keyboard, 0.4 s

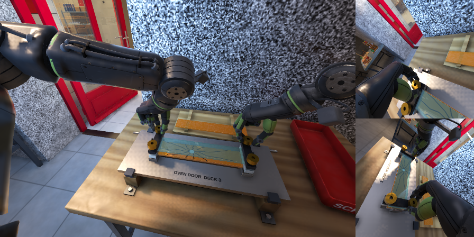R 207 298 302, 0 100 2, -87 -1 49, 18, tips 18 31 124, 25 64 125, 6 63 125, -10 41 57, -22 42 51. L -59 299 352, 1 100 -1, 68 -1 -73, 18, tips 14 -30 124, 24 -63 125, 5 -63 125, -10 -42 56, -22 -42 51. Base. Camera 430, 0 59 80, 100 0 0

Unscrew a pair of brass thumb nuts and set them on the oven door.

R> f1 q41 x15 thumb -1 0 0 ring 0 1 -1 L> r1 w1 q41 j1 x15
